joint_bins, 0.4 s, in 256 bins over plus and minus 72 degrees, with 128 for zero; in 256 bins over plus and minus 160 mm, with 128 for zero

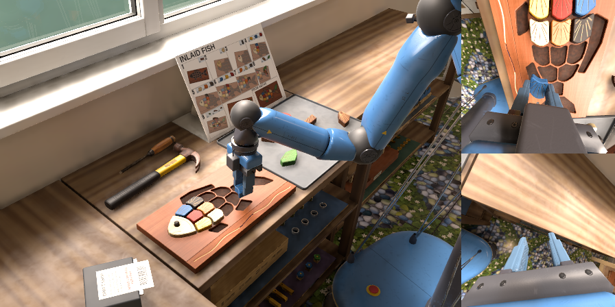R joints 12 -3 140 0 -108 120, 442 -292 200, 47 -10 -87, 64 -65 42, 42. L joints 57 12 102 0 -114 32, 308 563 74, 0 0 -100, 100 -2 0, 33. Torso joints 609. Base. Camera -441 1143 876, 66 -47 -59, -58 -82 1

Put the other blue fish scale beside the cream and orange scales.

128 128 128 128 128 128 113 134 138 108 128 138 151 74 128 128 128 128
